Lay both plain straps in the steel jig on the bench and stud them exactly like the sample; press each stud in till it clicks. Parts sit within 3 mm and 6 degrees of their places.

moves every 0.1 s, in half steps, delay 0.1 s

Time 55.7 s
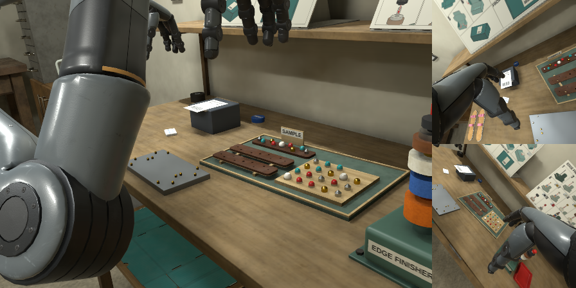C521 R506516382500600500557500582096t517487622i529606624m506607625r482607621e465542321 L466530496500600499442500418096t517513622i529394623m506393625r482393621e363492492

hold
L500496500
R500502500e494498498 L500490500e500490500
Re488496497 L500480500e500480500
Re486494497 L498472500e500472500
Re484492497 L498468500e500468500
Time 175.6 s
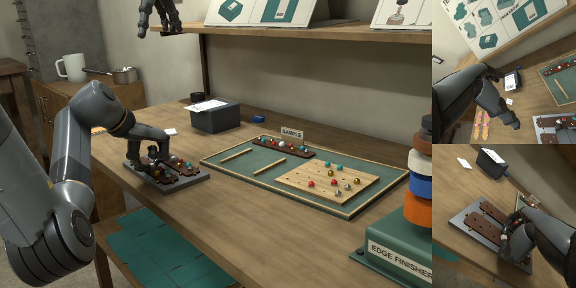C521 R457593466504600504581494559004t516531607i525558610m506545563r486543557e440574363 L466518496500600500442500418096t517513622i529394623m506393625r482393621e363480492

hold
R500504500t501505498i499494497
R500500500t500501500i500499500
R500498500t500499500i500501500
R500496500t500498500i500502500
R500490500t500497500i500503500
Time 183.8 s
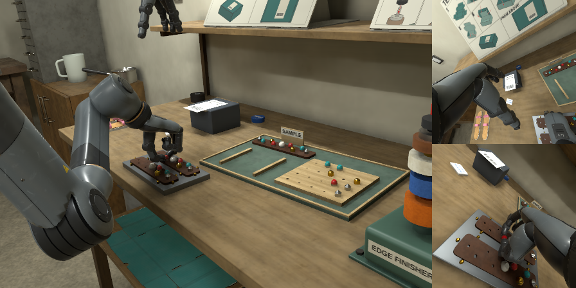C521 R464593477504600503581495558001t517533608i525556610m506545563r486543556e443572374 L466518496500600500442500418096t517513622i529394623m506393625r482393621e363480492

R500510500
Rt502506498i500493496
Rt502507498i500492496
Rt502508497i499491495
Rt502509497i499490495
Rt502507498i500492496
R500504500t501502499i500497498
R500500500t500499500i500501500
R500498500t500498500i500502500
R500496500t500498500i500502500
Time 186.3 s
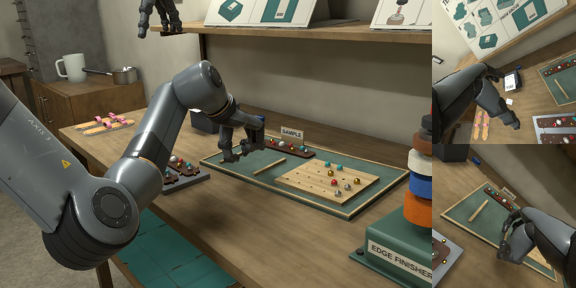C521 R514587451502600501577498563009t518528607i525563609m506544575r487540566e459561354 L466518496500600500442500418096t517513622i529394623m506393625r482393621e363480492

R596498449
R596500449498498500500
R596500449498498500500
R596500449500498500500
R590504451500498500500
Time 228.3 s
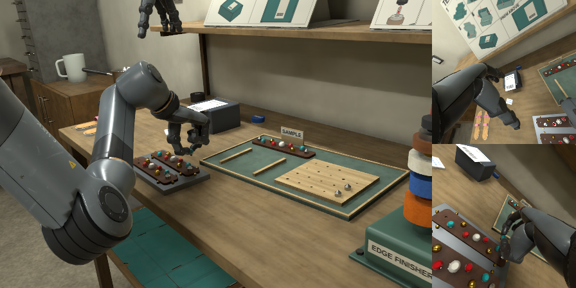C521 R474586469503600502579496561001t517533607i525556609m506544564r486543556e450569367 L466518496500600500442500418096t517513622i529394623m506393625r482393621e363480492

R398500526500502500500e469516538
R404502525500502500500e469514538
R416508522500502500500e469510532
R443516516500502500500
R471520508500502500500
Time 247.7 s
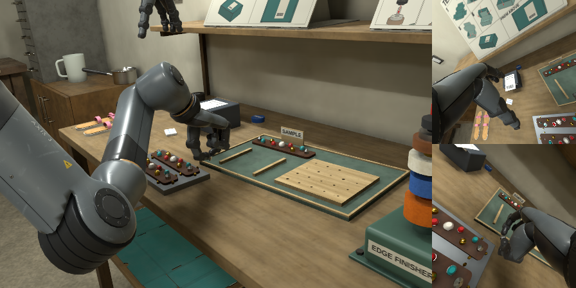C521 R486586460503600502579497562000t517534607i525557609m506544564r486543557e454566359 L466518496500600500442500418096t517513622i529394623m506393625r482393621e363480492

R408500547502502500500e482516547
R408500545502502500500e482514549
R408500545500502500500e476514554
R410500545500502500500e471512558
R414502543500502500500e472510556
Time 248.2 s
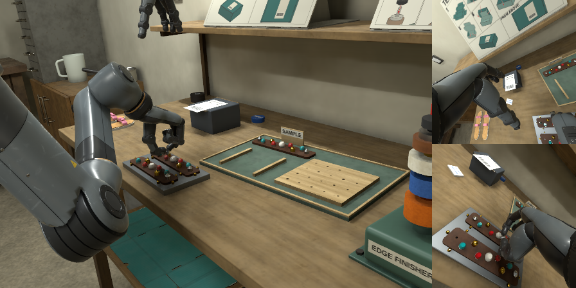C521 R463586472503600503580496560000t517534607i525557609m506544564r486543557e449570370 L466518496500600500442500418096t517513622i529394623m506393625r482393621e363480492

R423508538500502498500e472508548
R448516526e478504528
R473520514e487502511
R490514505t501505498i500494496
R498506500t501503499i500496497
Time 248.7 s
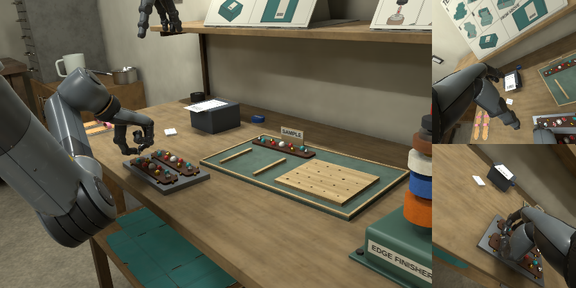C521 R446589481505600502581495559000t517534607i525557609m506544564r486543557e443571381 L466518496500600499442500418096t517513622i529394623m506393625r482393621e363480492

Rt501502499m500500501r500499501
Ri500496498m500500502r500499502
Rm500500503r500499503
R498504500i500497498
R496508502
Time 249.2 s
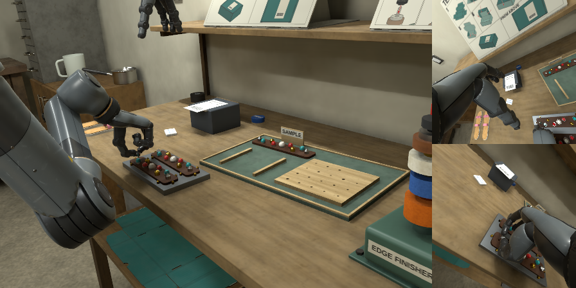C521 R446590481504600503581495559000t518534607i525557609m506544566r487542559e443572380 L466518496500600499442500418096t517513622i529394623m506393625r482393621e363480492

R496512500
R498514500
hold
hold
hold
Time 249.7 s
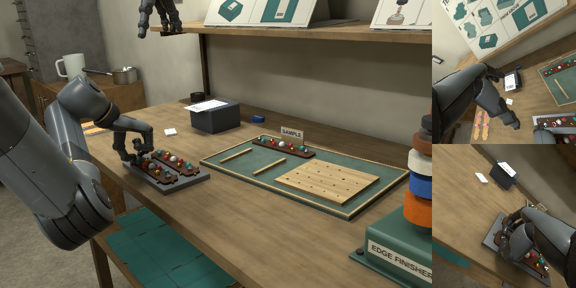C521 R445593481504600503581495559000t518534607i525557609m506544567r487542560e442572380 L466518496500600500442500418096t517513622i529394623m506393625r482393621e363480492

R500506500t500504499i499495498
R500510500m500500499r500500499
Rt501505498i500494497m500500498r500500498
Rt501506498r500501498
R500508500t501506498i499492495m500500498r500501498
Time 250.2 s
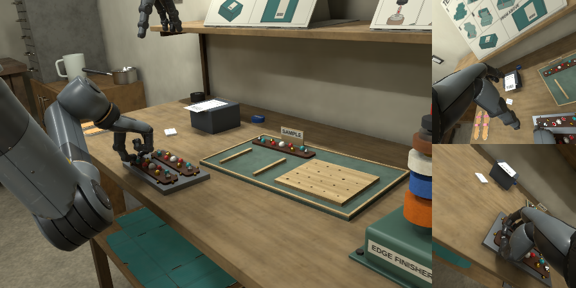C521 R445593481504600503581495559000t517534607i525557609m506544565r487542558e442572380 L466518496500600500442500418096t517513622i529394623m506393625r482393621e363480492

Rt501507498i499491495
Rt501506498i499493496
R500504500t501502500i500498499
R500500500t500499500i500501500m500500501r500500501
R500498500t500498500
R500496500t500497500i500502500
R500490500t500497500i500503500
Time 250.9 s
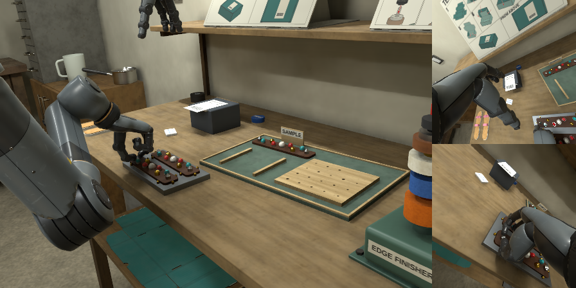C521 R445593481504600502581495559002t517533607i525558609m506544565r486543558e442572380 L466518496500600499442500418096t517513622i529394623m506393625r482393621e363480492

R500482500t500495500i501506500m500499503r500499503
R500470500t500497501m500500506r500499505
R502458496t500499501i500502500m500499507r500499505
R512440481t500495501i500506500m500500506r500499505
R523428464t500490501i501511500m500500504r500499504e519494493
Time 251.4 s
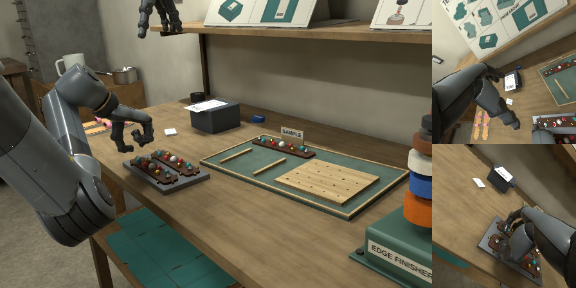C521 R446583479504600503581495559009t517528608i526565609m506543572r487541564e443571381 L466518496500600499442500418096t517513622i529394623m506393625r482393621e363480492

R532434444t500488500i501512499r500499503e522494474
R542448431i501508500e522496456
R546458423500502500500
R548464422i500501500
R548466422
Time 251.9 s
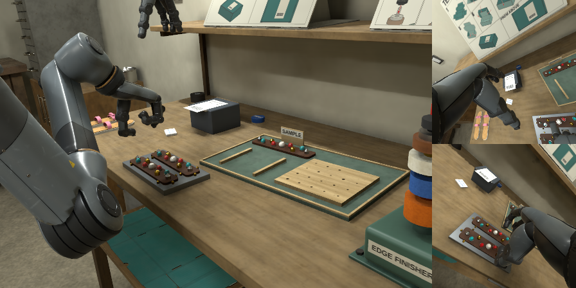C521 R458569461504600504581495559027t517516608i527577609m506544574r487540567e448570369 L466518496500600499442500418096t517513622i529394623m506393625r482393621e363480492

R546468425
R537474441
R525480458
R512490479
hold
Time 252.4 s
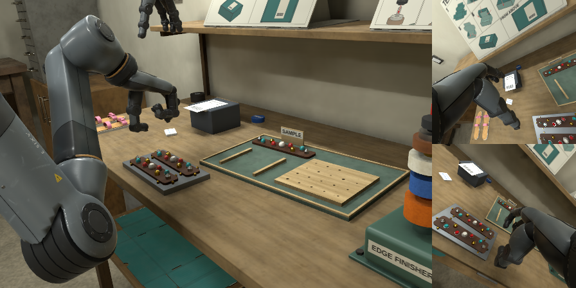C521 R466562447504600503581495558027t517516608i527577609m506544574r487540567e448570358 L466518496500600500442500418096t517513622i529394623m506393625r482393621e363480492

hold
hold
hold
hold
hold
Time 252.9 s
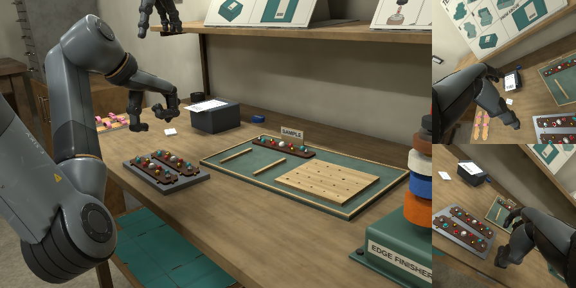C521 R466563447504600503581495558027t517516608i527577609m506544574r487540567e448569358 L466518496500600500442500418096t517513622i529394623m506393625r482393621e363480492

hold
hold
hold
hold
hold
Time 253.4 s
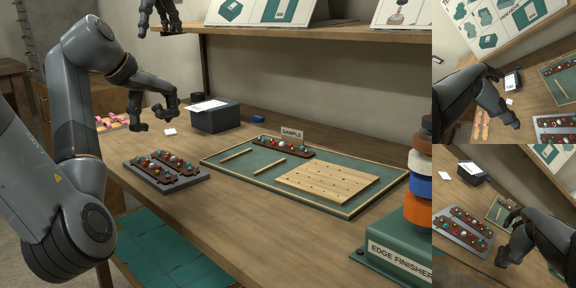C521 R466563447504600503581495558027t517516608i527577609m506544574r487540567e448569358 L466518496500600500442500418096t517513622i529394623m506393625r482393621e363480492

done
